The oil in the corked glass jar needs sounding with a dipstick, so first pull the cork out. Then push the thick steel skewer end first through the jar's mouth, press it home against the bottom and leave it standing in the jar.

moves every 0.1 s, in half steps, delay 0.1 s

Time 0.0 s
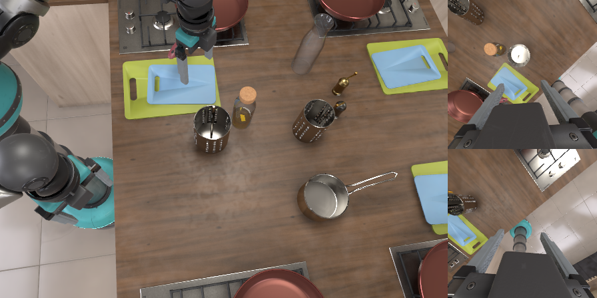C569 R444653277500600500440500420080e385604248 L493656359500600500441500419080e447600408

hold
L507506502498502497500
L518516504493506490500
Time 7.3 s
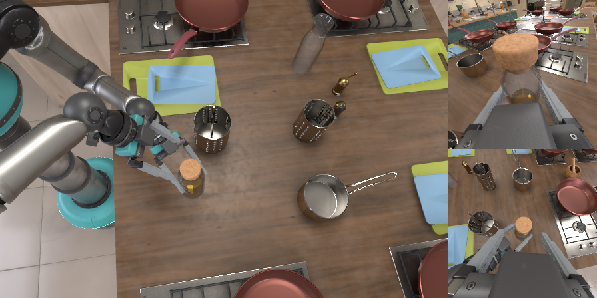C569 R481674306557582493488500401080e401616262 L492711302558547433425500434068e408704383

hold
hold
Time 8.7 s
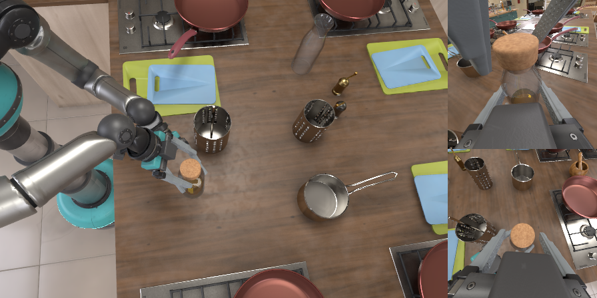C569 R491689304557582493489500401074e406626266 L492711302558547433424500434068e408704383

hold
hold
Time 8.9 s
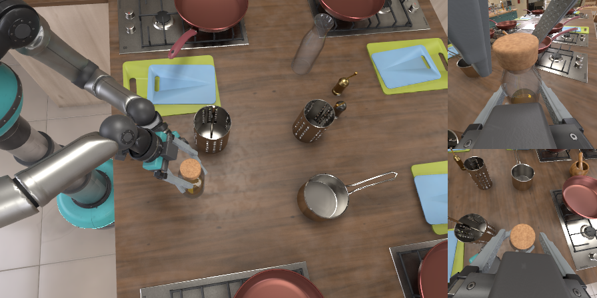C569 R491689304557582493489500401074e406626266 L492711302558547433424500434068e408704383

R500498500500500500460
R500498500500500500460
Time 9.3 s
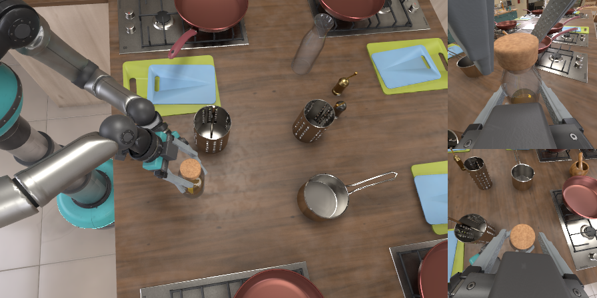C569 R491689304557582493489500401065e406626266 L492711302558547433424500434068e408704383

R498500501500500500460
R498500501500500500490
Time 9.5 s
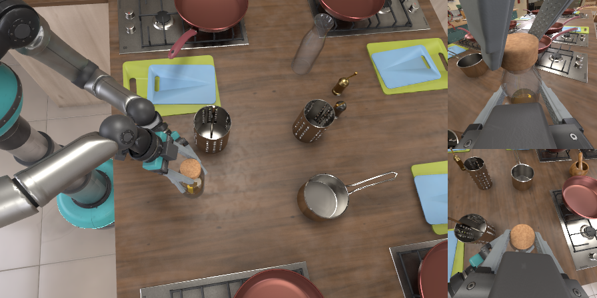C569 R491689304557582493489500401051e406626266 L492711302558547433424500434068e408704383

R500494500500500500490
R500486500500500500490
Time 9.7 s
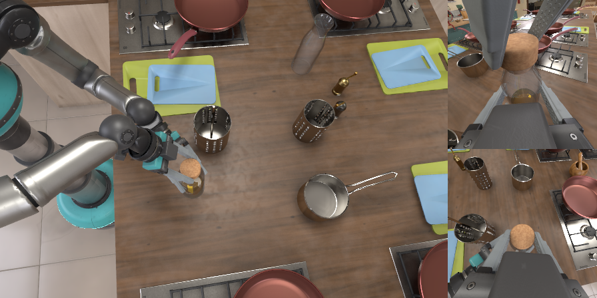C569 R491689304557582493489500401050e406626267 L492711302558547433424500434068e408704383

R500476500
R498470501
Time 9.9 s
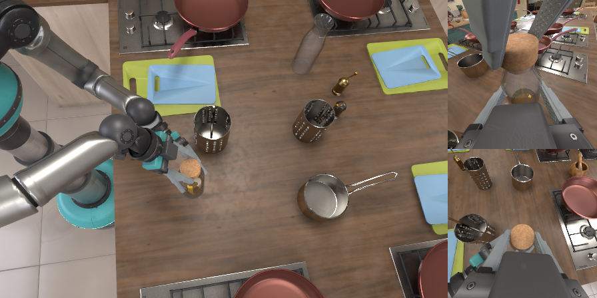C569 R491688303557582493489499401050e406625267 L492710302558547433424500435068e409704383

R500458503
R498450501
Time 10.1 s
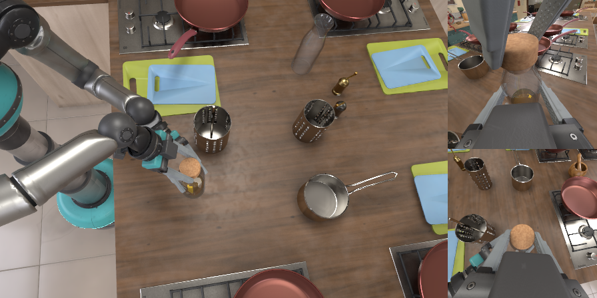C569 R491684304557582493489500401050e405623267 L492711302558548434424500434068e408704383

R499454498
R499456498
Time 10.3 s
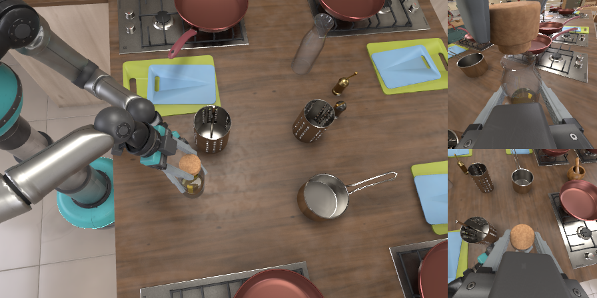C569 R491679304557582493489500401050e405620266 L492711302558547433424500434068e408704383

R499466498
hold
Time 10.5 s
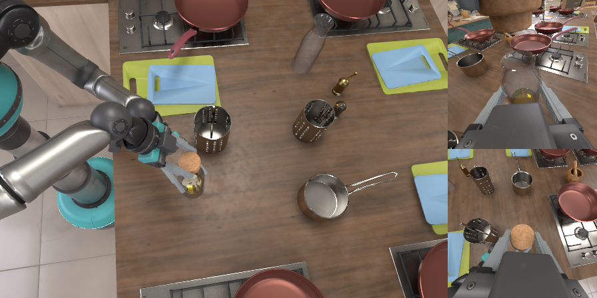C569 R491675304557582493489500401050e405619266 L492711302558548433424500434068e408704383

hold
R500500500
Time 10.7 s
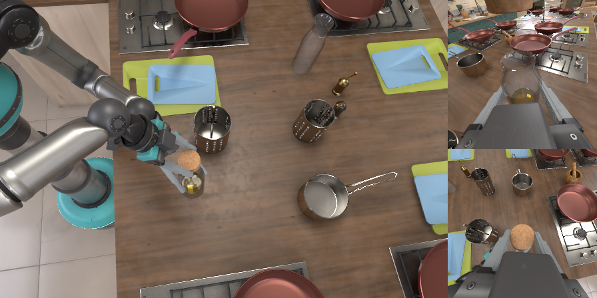C569 R491673304557582493489500401050e404618266 L492711302558547433424500434068e408704383

hold
R495510494 L506492508
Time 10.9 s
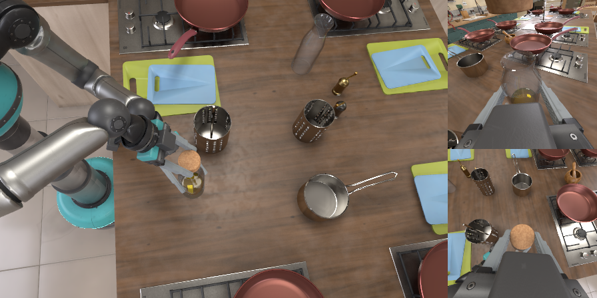C569 R491674304557582493489500401050e404618266 L492711302558547433424500434068e408704383

R488526477 L520480520500502500500
R482548459 L536466535
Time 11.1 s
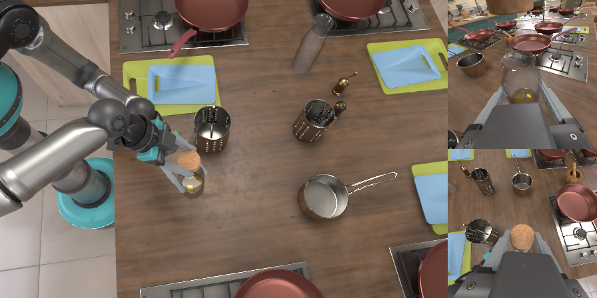C569 R490675303557582493489500401050e404619264 L493710303558547433424500435068e411704385

R476570448 L552456549499504498500
R475586446 L560452560500504497500e554468542
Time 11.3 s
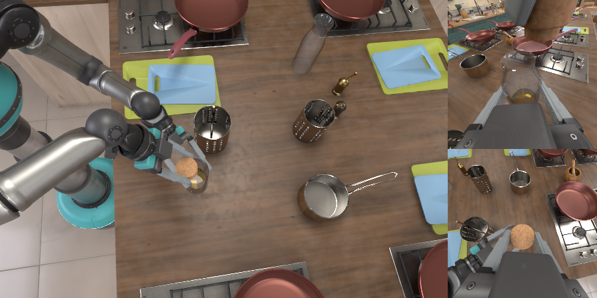C569 R489679299557582493489500401050e403620262 L497707306557548433424500435068e413702387

R477596452 L563450568502504499500e553464540
R481602462 L563452570500504500500e550460543
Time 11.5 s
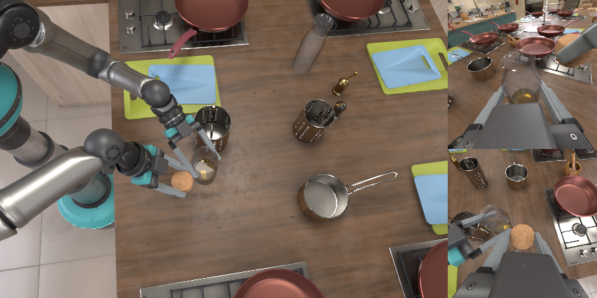C569 R486688293557582493489500401050e400625257 L503702312556547432423500437068e419699392

R484608469 L562456576499504498500e545458544
R488610477 L560462580500504497500e538458541
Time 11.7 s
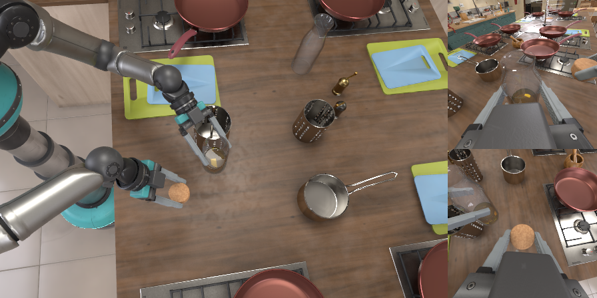C569 R484699289557582493489500401050e399630254 L510697319554548431422500438068e425695396

R492610483 L557470582502504499500e534460535
R494610489 L552480589500504500500e526464531
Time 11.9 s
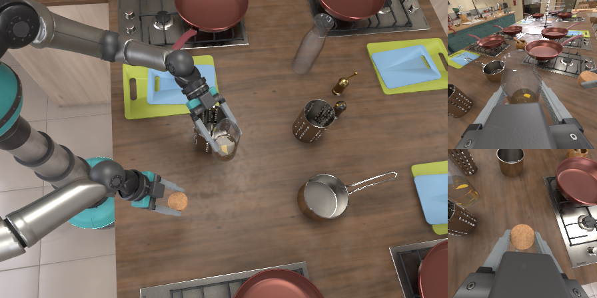C569 R482714286557582493489500401050e398641254 L518692330553547430420500440068e431688402

R496612495 L545490594500504500500e519468528
R499608498502500499500 L538504597500504500500e515472524
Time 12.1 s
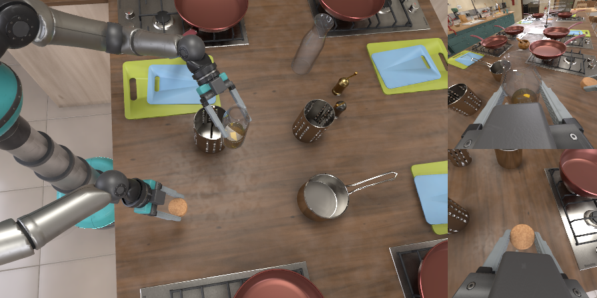C569 R482723285557582493489500401050e398645254 L523691337552547429419500441068e432686404

R500602500 L532516599500504500500e510478517
R500586500 L527534592502504499500
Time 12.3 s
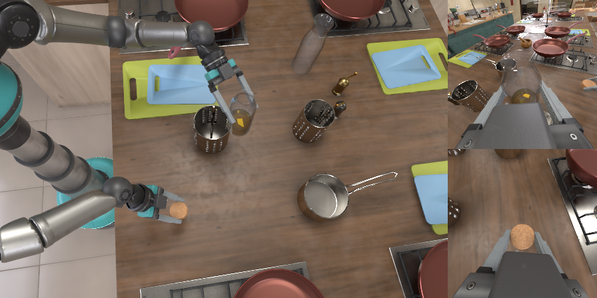C569 R482738284557582494489500401050e398656259 L528691350550547428418500443068e434682407

R498566501 L524554585502504499500
R498546501 L518574567
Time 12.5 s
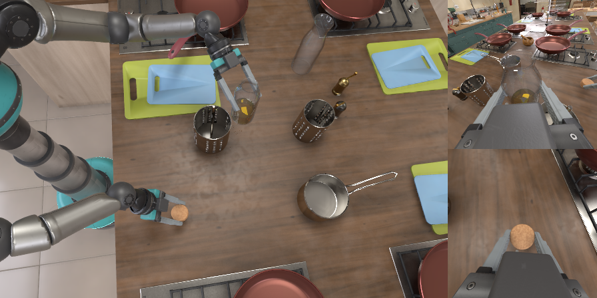C569 R482747285557582494489500401050e398661263 L531696360549547427417500444068e435681408

R500530500 L510590543500502500500
R499518498 L503600520
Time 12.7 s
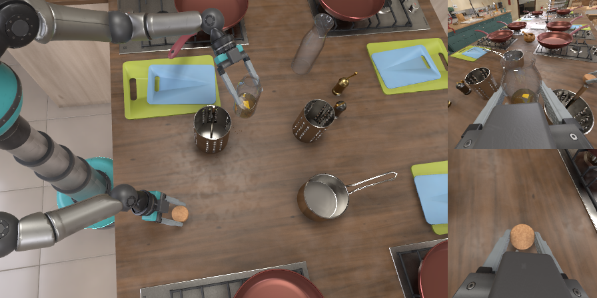C569 R481750285557582494489500401050e398663264 L532702365549547426417500445068e435681407

R499508498 L500602507
L501588502503500500500
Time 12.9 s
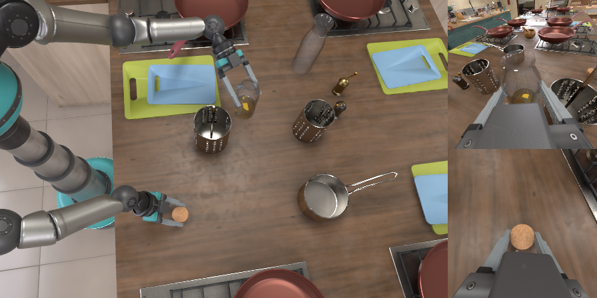C569 R481752285557582494489500401050e398664265 L533715368548546426416500446068e437683402

L500568500
L500548500
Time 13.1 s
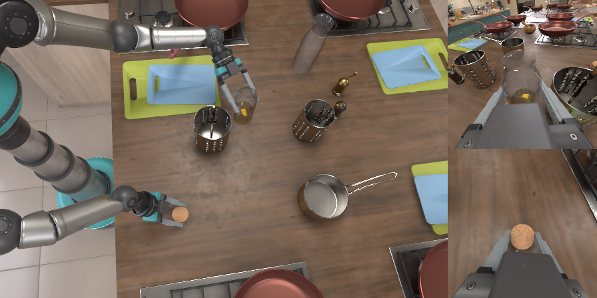C569 R481752285557582494489500401050e398664265 L533724368548547426416500446068e439683399

L498534501
L500518500
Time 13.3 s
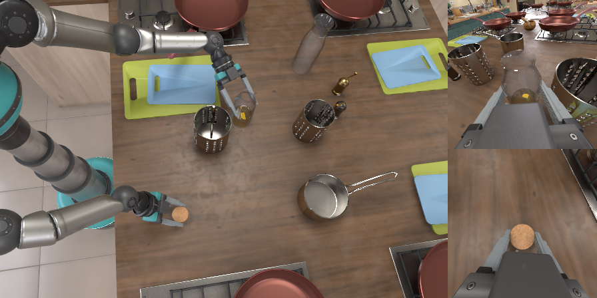C569 R481752285557582494489500401050e398664265 L533728368548547426416500446068e440683398

L500506500
hold
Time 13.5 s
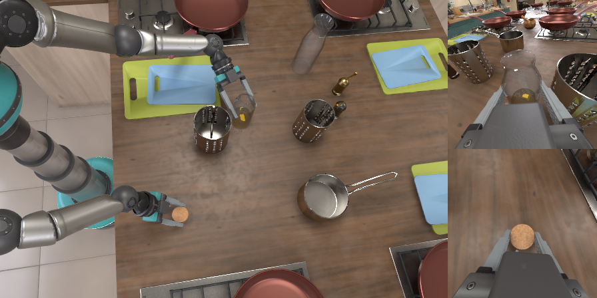C569 R481752285557582494489500401050e398664265 L533730368548547426416500446068e441682397

hold
R500502500500500500530 L500504500500500500512
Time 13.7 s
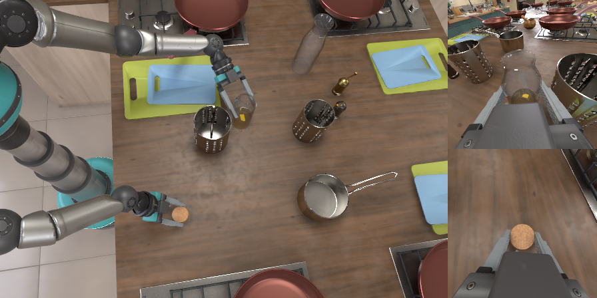C569 R481752285557582494489500401050e398664265 L533730368548547426416500446068e441682397

hold
hold
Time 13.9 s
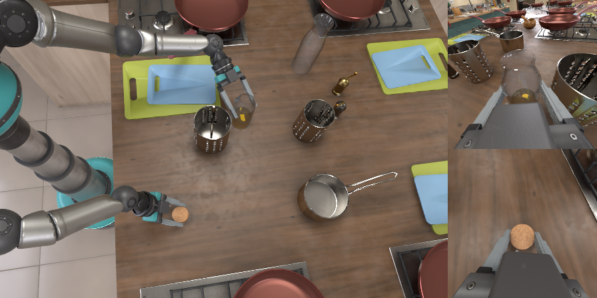C569 R481752285557582494489500401052e398664265 L533730368548547426416500446073e441682397

hold
hold
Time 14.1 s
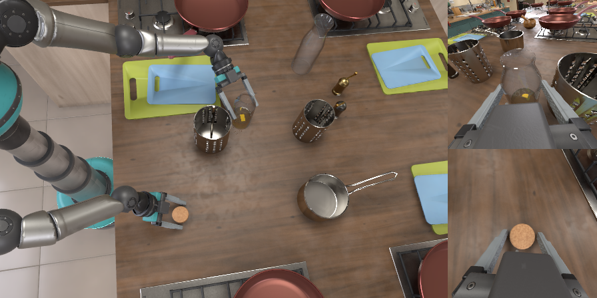C569 R481753285557582494489500401070e398665265 L533730368548547426416500446080e441682397

hold
R496490501 L495494506
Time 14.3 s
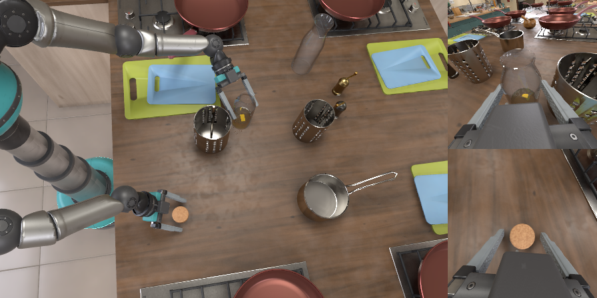C569 R481753285557582494489500401080e398665265 L533730368548547426416500446080e441682397

R486472501 L487480520
R476450501 L478462534
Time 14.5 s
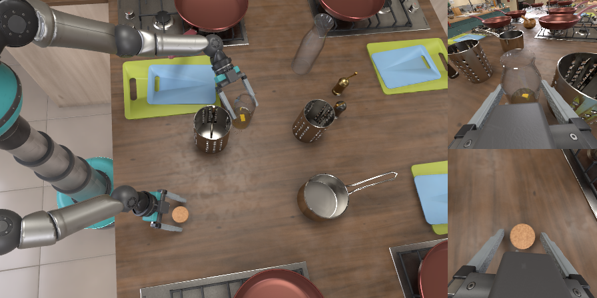C569 R481752285557582494489500401080e398664264 L533730368548547426416500446080e440683398

R468436501 L469450546
R467428502 L453442540498506497500
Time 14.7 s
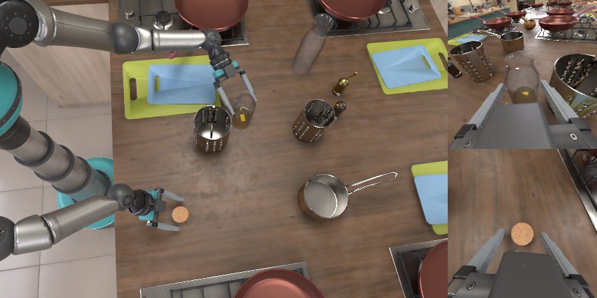C569 R479747285557582494489500401080e396661260 L531726372548547426416500446080e437684401

R470424503 L436434525494512495500
R471424502 L424434499487518492500
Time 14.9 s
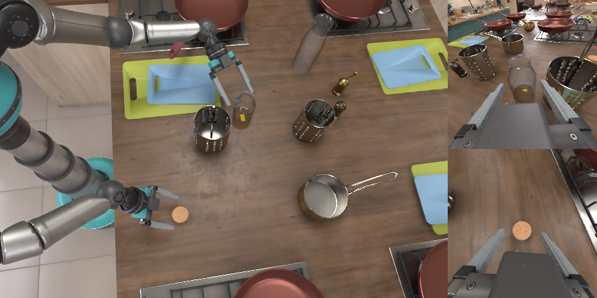C569 R475739285557582494489500401080e395656254 L526720377547546425415500447080e432684407

R474426502 L424434475481524492500
R478436501 L428440457481526492500
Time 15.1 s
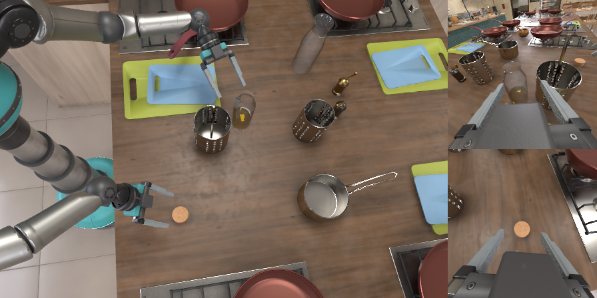C569 R472731286557582494489500401080e393651250 L518713377544542420412500452080e425685411

R484452502 L439444448482526493500
R491472502 L453456450485522494500
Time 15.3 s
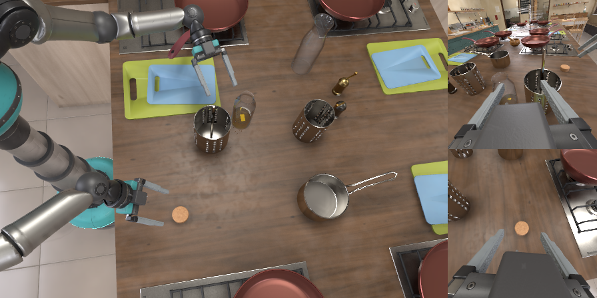C569 R469724286557582494489500401080e392646247 L510706373537535414408500461080e421687412

R497488500 L468466461489516496500
R500498500 L480480473492510499500
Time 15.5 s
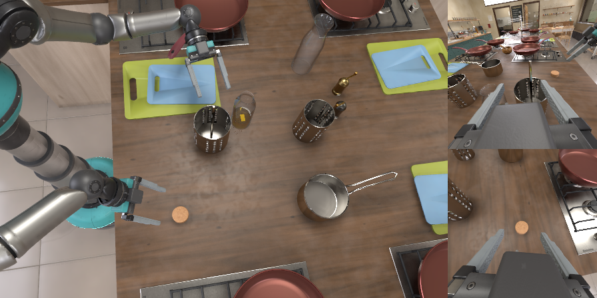C569 R468720286557582494489500401080e391643246 L504701368531530409405500468080e419688411

L489488486
L494494492497502500500
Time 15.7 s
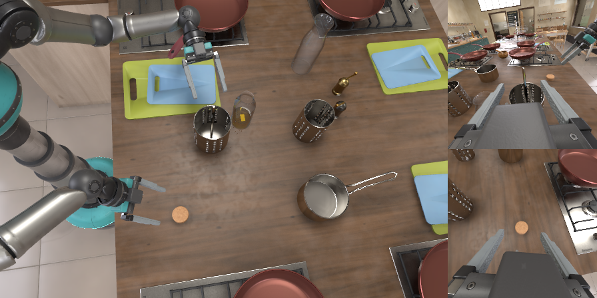C569 R468720286557582494489500401080e391643246 L502699364527526407404500472080e418689410

hold
hold
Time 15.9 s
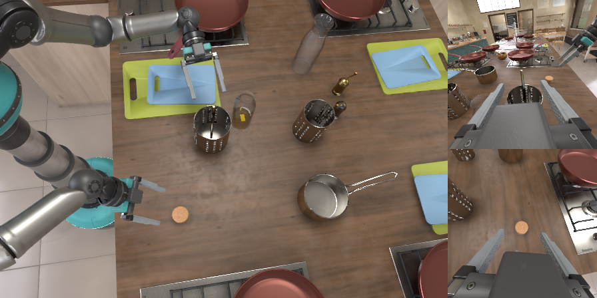C569 R468720286557582494489500401080e391643246 L501698364526526407404500473080e418689410

hold
L506504478500500500460
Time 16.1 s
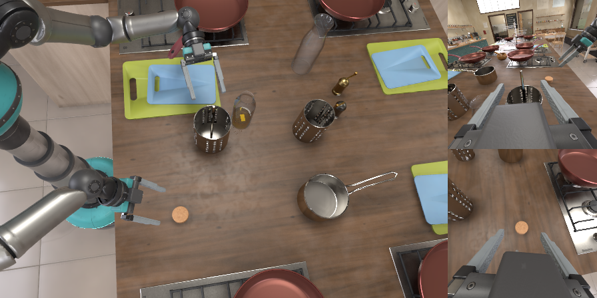C569 R468720286557582494489500401080e391643246 L501698364526526407404500473080e418689410

L512508456500500500460e509504488
L515512446500500500460e511506484
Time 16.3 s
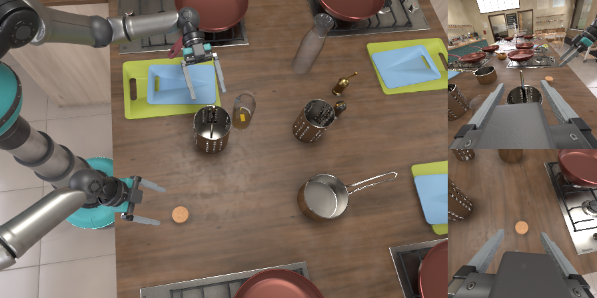C569 R468720286557582494489500401080e391643246 L502699362526526407404500473076e419690410

L516512448
L513510458
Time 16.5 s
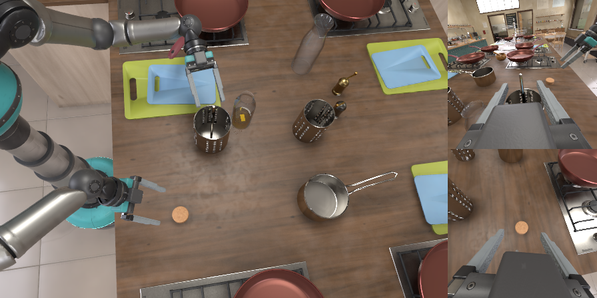C569 R468720286557582494489500401080e391643246 L503700356526526407404500473058e420690408

L510508470
L505504484
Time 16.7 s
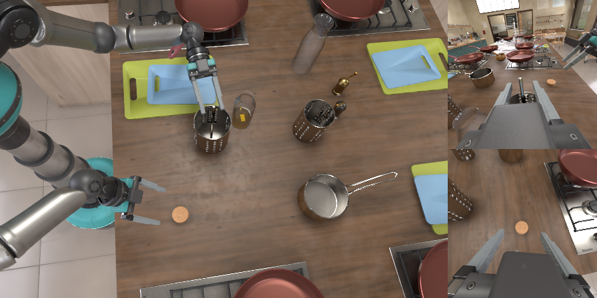C569 R468720286557582494489500401080e391643246 L505701351526526407404500473037e421691405

hold
hold
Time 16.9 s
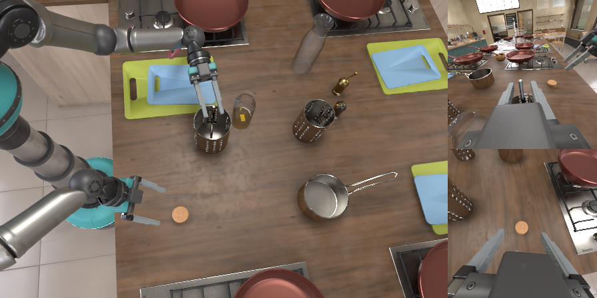C569 R468720286557582494489500401080e391643246 L505701349526526407404500473036e422692405

hold
L498500501500500500464
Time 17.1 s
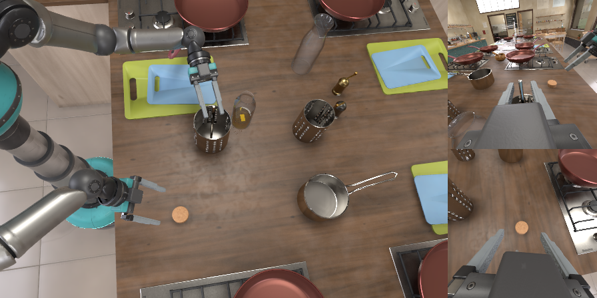C569 R468720286557582494489500401080e391643246 L505701349526526407404500473036e422692405

hold
hold
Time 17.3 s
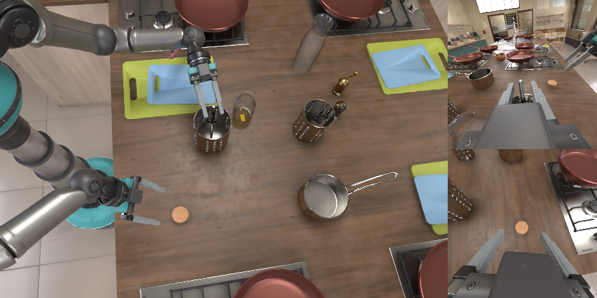C569 R468720286557582494489500401080e391643246 L505701349526526407404500473027e421692405

hold
hold
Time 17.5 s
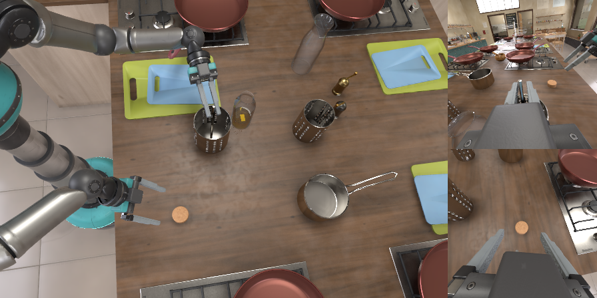C569 R468720286557582494489500401080e391643246 L505701350526526407404500473009e421692405

hold
L500492500
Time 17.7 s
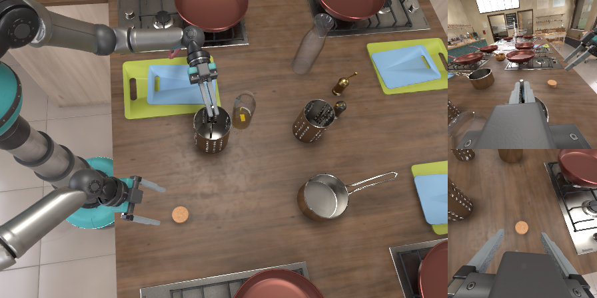C569 R468720286557582494489500401080e391643246 L505701350526526407404500473007e421692405

L500474500
L502448499
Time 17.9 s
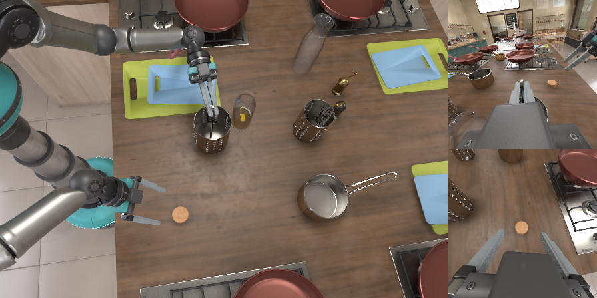C569 R468720286557582494489500401080e391643246 L505701349526526407404500473006e421692405

L502428499
L500410500
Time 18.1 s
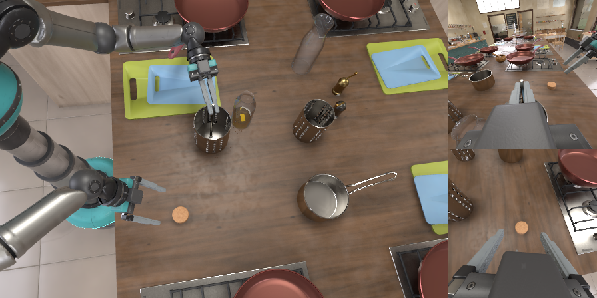C569 R468720286557582494489500401080e391643246 L505696349526526407404500473006e422691406

L500396500
L499390498
